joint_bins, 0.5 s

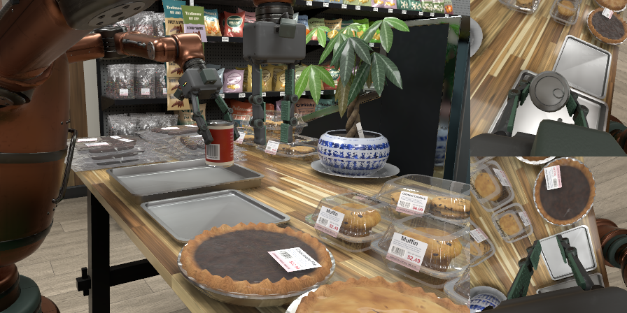R joints 78 102 -49 119 110 -98 -45, 512 -457 202, 0 -4 -100, -100 9 0, 40. L joints 103 49 -78 116 93 -50 9, 589 -111 141, 9 -57 -82, -99 -15 -1, 72. Torso joints 235. Camera 79 -1080 319, 48 85 -21, 87 -49 1

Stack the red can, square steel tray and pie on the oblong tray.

129 128 128 128 129 127 128 74 112 159 128 165 129 134 107 117 127
